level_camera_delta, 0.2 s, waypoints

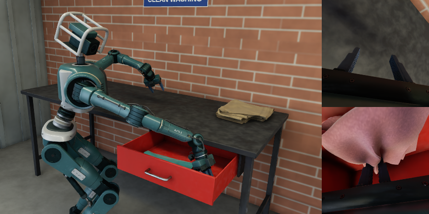R 252 711 1161, 36 86 -35, 69 0 72, 13. L -10 467 1973, 39 79 48, 92 -30 -26, 70. Base. Camera 1377, 1 29 96, 100 -3 0

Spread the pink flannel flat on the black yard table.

R498504499500500501494 L501500500 B500500500
